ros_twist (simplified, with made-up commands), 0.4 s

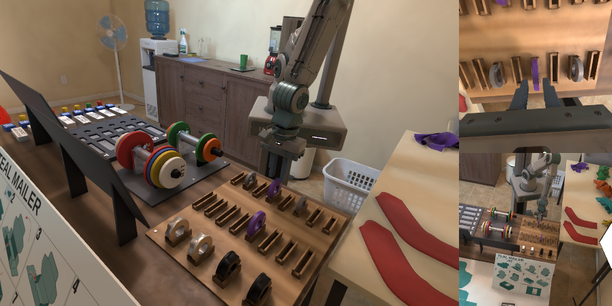R 418 3 86, -1 1 -100, -45 -89 -1, 24. Base. Camera 1057 -20 471, -87 -16 -47, -22 97 7

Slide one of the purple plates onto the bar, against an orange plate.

twist: {linear: {x: -0.001, y: -0.001, z: -0.059}, angular: {x: 0.00, y: 0.00, z: 0.00}}
gripper: {position: 0.024}
cmd_vel: {linear: {x: 0.000, y: 0.000}, angular: {z: 0.000}}
